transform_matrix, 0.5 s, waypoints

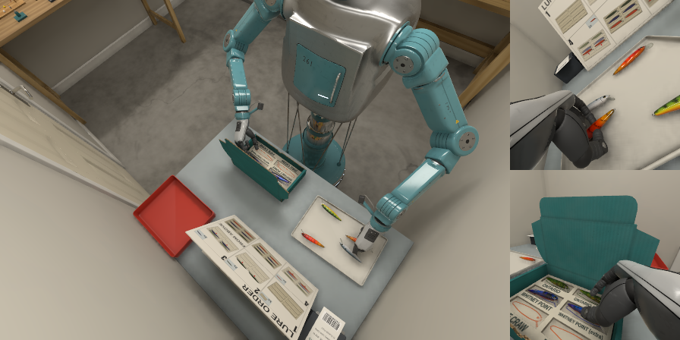R 424 -71 79, 2 62 -78, 99 9 9, 13, tips 15 27 124, 16 66 126, 6 43 74. L 434 469 2, 0 0 -100, -98 -21 0, 4, tips 18 -33 106, 18 -60 108, 7 -44 66. Base. Camera 719 345 1005, -23 -34 -91, -67 73 -11
right matrix: -0.126 0.992 0.019 0.424 0.780 0.088 0.620 -0.071 0.613 0.093 -0.785 0.079; gripper: 0.013; thumb: 0.015 0.027 0.124; index: 0.016 0.066 0.126; middle: 0.006 0.043 0.074
left matrix: 0.211 -0.977 -0.004 0.434 -0.977 -0.211 -0.004 0.469 0.003 0.005 -1.000 0.002; gripper: 0.004; thumb: 0.018 -0.033 0.106; index: 0.018 -0.060 0.108; middle: 0.007 -0.044 0.066
base: 0.000 0.000 0.000

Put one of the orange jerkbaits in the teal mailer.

right matrix: -0.470 0.877 -0.101 0.411 0.737 0.452 0.502 -0.033 0.486 0.162 -0.859 0.107; gripper: 0.014; thumb: 0.015 0.026 0.124; index: 0.015 0.067 0.126
left matrix: 0.132 -0.991 -0.029 0.431 -0.991 -0.133 0.010 0.453 -0.014 0.028 -1.000 0.042; gripper: 0.001; thumb: 0.018 -0.034 0.105; index: 0.019 -0.057 0.107; middle: 0.007 -0.044 0.067
